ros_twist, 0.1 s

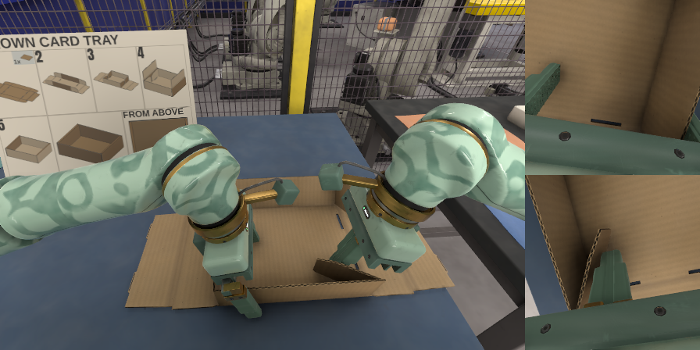R 464 -129 39, 1 32 -95, 100 -1 1, 0. L 471 0 16, 2 -26 -97, -100 2 -2, 110. Base. Head -3 40. Camera 258 -4 383, 77 -4 -64, -5 -100 0

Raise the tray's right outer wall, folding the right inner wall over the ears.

right_twist: {linear: {x: -0.066, y: 0.055, z: -0.001}, angular: {x: 0.00, y: 0.00, z: 0.00}}
right_gripper: {position: 0.000}
left_twist: {linear: {x: 0.000, y: 0.000, z: 0.000}, angular: {x: 0.00, y: 0.00, z: 0.00}}
left_gripper: {position: 0.110}
cmd_vel: {linear: {x: 0.000, y: 0.000}, angular: {z: 0.00}}
head: {pan: 0.00, tilt: 0.00}
